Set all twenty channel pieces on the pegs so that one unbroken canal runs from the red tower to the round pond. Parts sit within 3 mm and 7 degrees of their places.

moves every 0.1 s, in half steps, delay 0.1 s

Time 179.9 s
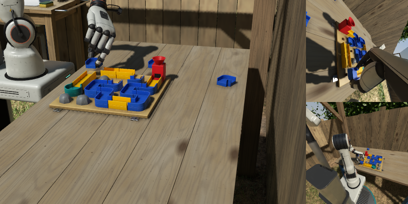C525 R439623604461589477551500414028t522533676i521600678m509564589r486561579l469560572e359510617

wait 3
Rt500512498
hold
R502500500
hold
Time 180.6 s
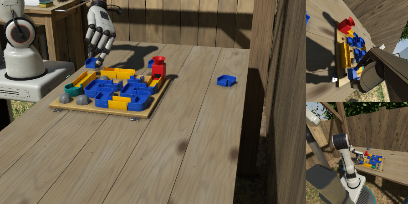C525 R439623604461589477551500414028t521533676i521600678m509564589r486561579l469560572e359510617

R500500500
hold
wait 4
R500506498500504500500
R502512496500506500500
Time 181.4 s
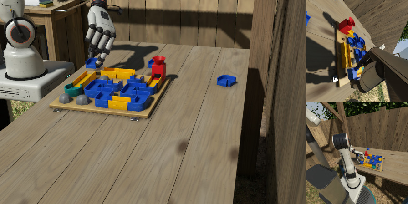C525 R439623604461589477551500414028t521533676i521600678m509564589r486561579l469560572e360510617

R502522496
R500528496
R500526496
R500522498
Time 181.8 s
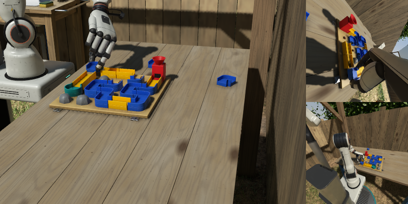C525 R439628603460589478548500413028t521533676i521600678m509564589r486561579l469560572e364509618

R500518498
R500512498
R500506500
hold
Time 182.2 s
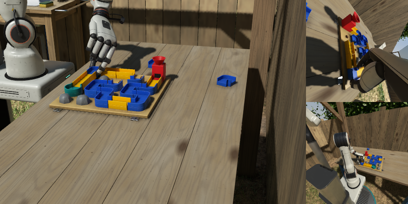C525 R440632603460589478548500413028t521533676i521600678m509564589r486561579l469560572e367509619

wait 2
R498502498t501506499i501494499
Rt500501500i500499500
Rt500499500i500501500
Rt500499500i500502500
R498500500t500498500i500502500
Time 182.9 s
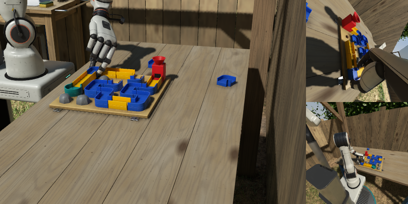C525 R440632603460589478549500413030t520532677i521602678m509564589r486561579l469560572e367509619

R498494500t500497500i500503500
R500478498t500494500i500506500m500499506r500498505l501497503
R506462502500502498500t501495500i500505500m500499508l500498504
R537454520502504496500i500502500m500500508r500497509l501497508
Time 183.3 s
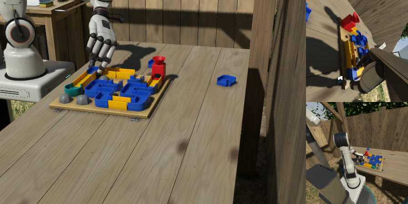C525 R440630603460589478549500413035t520528676i521606678m509563591r486560581l469559573e366509619

R574456540504506492500m500500509r500499506l500499505
R597468553506506492500m500499508r500500505
R603480555506506490500r500500503l501500502
R605488555507508488500m500500502r500500503l501500502
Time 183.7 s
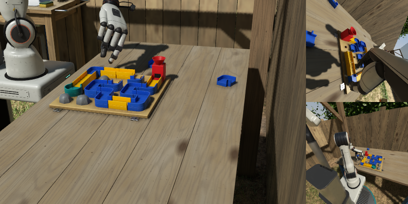C525 R457621612465592482545500411039t521525676i521608678m509562604r486558590l469556580e377510623

R605494557507508488500m500500501r500500503l501500502
R603498557507506488500r500499502l500500502
R605502557507506486500
R603508555505506486500l500499502
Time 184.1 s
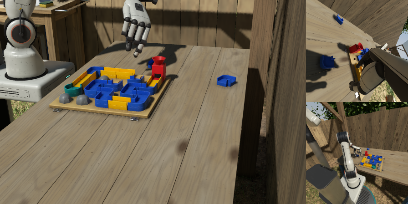C525 R481620625471595488540500408039t521525676i521608678m509562605r486557593l469556583e396515630

R594514551505506488500l501499501
R560522533504504492500
R525528513504502494500
R506520502
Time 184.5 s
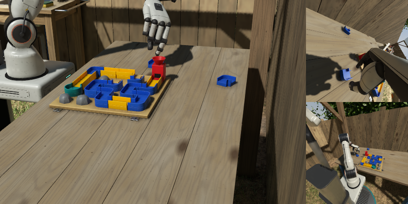C525 R498624635476597490536500407039t521525676i521608678m509562605r486557594l470555584e408521635

hold
hold
hold
hold
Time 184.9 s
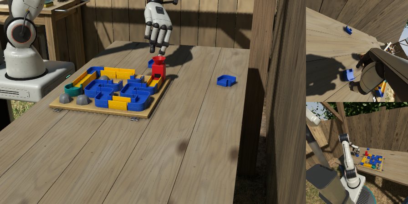C525 R498626635477597491536500407039t521525676i521608678m509562605r486557594l470555584e408521635

hold
hold
R496498498
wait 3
R498508498t500499500
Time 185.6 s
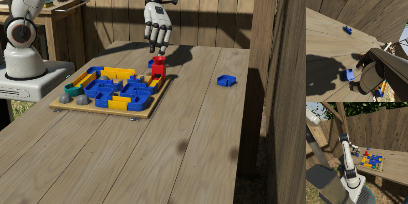C525 R498626635477597492536500407039t521525676i521608678m509562605r486557594l470555584e408521635

R498520498
R498530498500498500500
R498530500
R498522500
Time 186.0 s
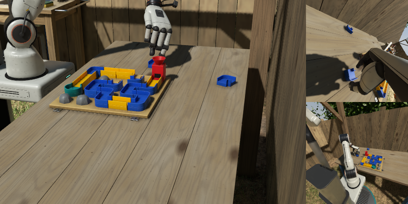C525 R498630635477597491536500407039t521524676i521608678m509562605r486557594l470555584e409522636

R498512500
hold
R498500498
hold
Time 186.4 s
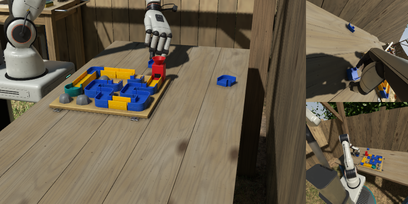C525 R498634635477597491536500407039t521524676i521608678m509562605r486557594l470555584e410523636

hold
R498500500t500504500i500497500
Rt500506500i500495500
R498500500i500495500
R498502498t500505500i500495500
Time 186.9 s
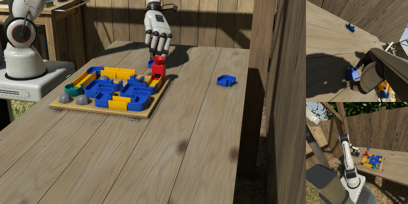C525 R498634635477597491536500407032t521529677i521604678m509562605r486557594l470555584e410523636

Rt500504500i500495500
R498498498t500504500i500494500
R496480500t501502499i501497499
R494460496t501507499i501493499m500500497r500501497l500501498
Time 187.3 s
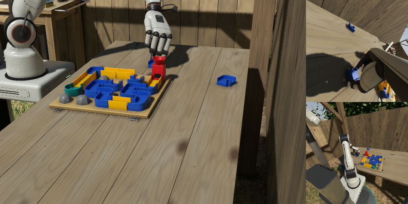C525 R498634635477597491536500407029t521531677i521601679m509561605r486557594l470555584e411523636

R483434473500498498500t501512498i501489498m500499495r500500496l501500496
R469426446500496500500i501488498m500500495r500500496l501501496
R452440419500494500500t500513498i501487497m500500495r500500496l501501496
R439462399500492500500m500500495r500500496l501501496
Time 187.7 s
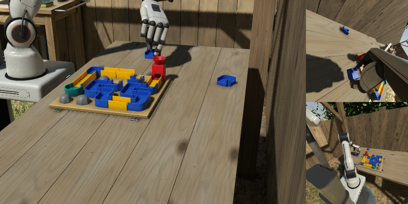C525 R492620624478597491539500408027t521532676i521600678m509561599r486557588l470556579e397515629

R433478393498490500500t501513498m500500496r500501496l500501497
R433486391498490502500m500500496r500501496l500501497
R435492391498492502500m500500496r499501496l500501497
R434498389498492500500
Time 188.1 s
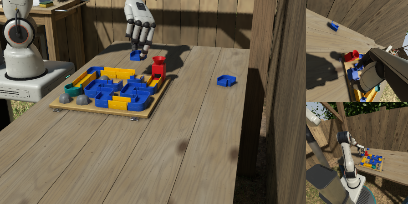C525 R480617604478597490545501411027t521532677i521600678m509561594r486558584l470558576e383511622

R435504393498492500500m500501497r499501497l500501497
R441512403496492500500
R461524436m500502498r500502498
R481530471
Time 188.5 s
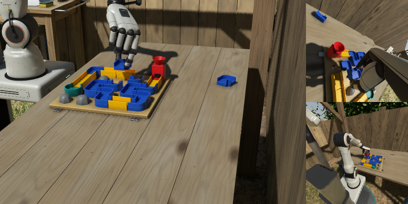C525 R466620581480597489551501414028t521532677i521600678m509563590r486559580l469559572e365509619

R496520492
R498506498r500502499
hold
hold
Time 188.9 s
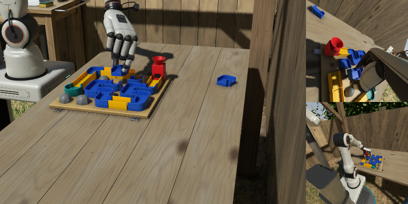C525 R465622580479597488551500414028t521532677i521600678m509564589r486561579l469559572e366509619

hold
R500500500
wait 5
R500500500
hold
hold
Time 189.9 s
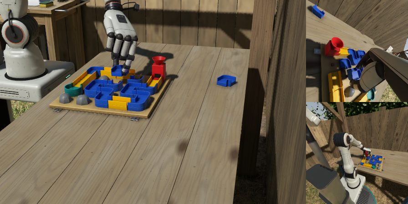C525 R465623580479597488551500414028t521532677i521600678m509564589r486561579l469559572e367509619

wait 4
R500506498500498500500
R500516498
R500524496
R502528496
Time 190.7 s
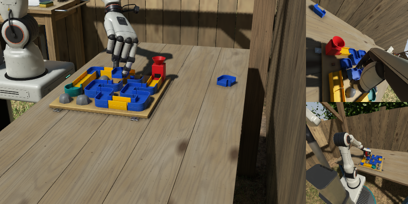C525 R466626580479597487551500414028t521532677i521600678m509564589r486561579l469559572e369509619

R502526498
R500524498
R500516498
R498514500
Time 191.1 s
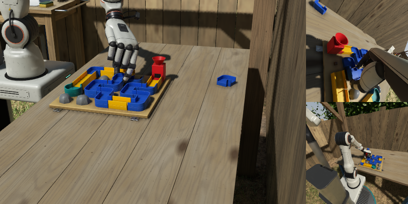C525 R466631579479597487551500414028t521532677i521600678m509564589r486561579l469559572e373509619

hold
hold
hold
R500502500t500510498i501491498
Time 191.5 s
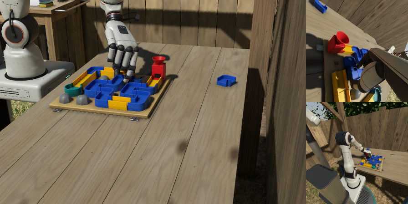C525 R466632579479597487551500414028t521532677i521600678m509564589r486561579l469559572e373510619

Rt500503500i500497500
Rt500499500i500501500
R498500498t501498500
R498498498t501498500i501501500
R498494500t500498500i500502500
R498478500t500495500i500506500m500499502r500499502l500499502
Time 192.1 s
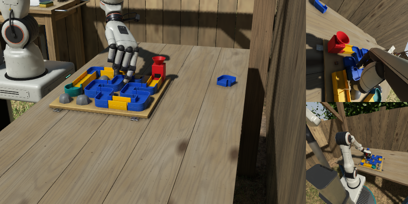C525 R466632579479597487551500414032t521530677i521602678m509564589r486561579l469559572e373510619

R504458500t500495500i500507500m500499508
R526434499504506494500i500504500m500499508r500497508l500499506
R554420501506510490500m500500509r500498505l501499504
R582426502507512488500m500500508r500496506l501498508
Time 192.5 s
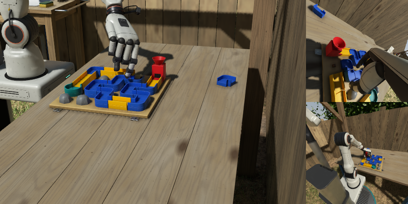C525 R470621579482598490549500413039t521525677i521608678m509562597r486558585l469557577e370509619

R602444505509514486500r500497505
R612460506509514486500m499500503l501499505
R614470504507514484500r500500502
R616480506505514484500m500500501r500501502
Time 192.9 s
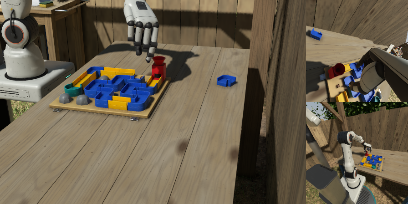C525 R493610581491600497539501408039t521525677i521608678m509562604r486555591l470555584e386511618

R618488506505514482500l500500501
R618496506505514482500r500501502
R618500506505514482500
R618506508505514482500
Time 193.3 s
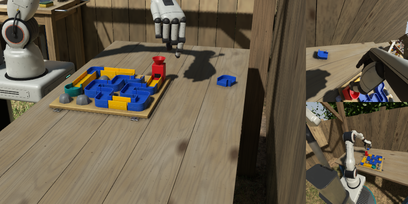C525 R520608582502600501529501404039t521525677i521608678m509562605r486556593l470555585e407519617

R616514508503514480500
R614524506503514480500
R610534506503514480500
R600550505503514480500
